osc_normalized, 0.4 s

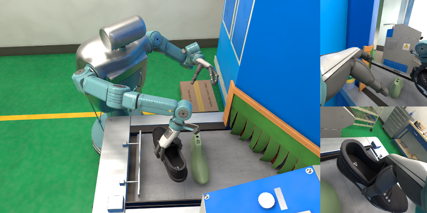R 691 -200 133, 13 10 -99, -32 -94 -14, 78, tips 15 3 124, 21 96 126, 4 96 125. L 576 168 234, 41 -77 -50, -90 -25 -36, 96, tips 15 12 123, 21 -106 124, 4 -106 125. Camera 1135 -699 1135, -49 49 -73, 73 69 -3

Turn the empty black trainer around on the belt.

[0.023, 0.014, 0.118, -0.001, 0.003, 0.451, -0.32, 0.000, 0.000, 0.000, 0.000, 0.000, 0.000, 0.000, 0.000, 0.000, 0.000, 0.000, 0.000, 0.000, 0.000, 0.000, -1.00, 0.000, 0.000, 0.000, 0.000, 0.000, 0.000, 0.000, 0.000, 0.000]
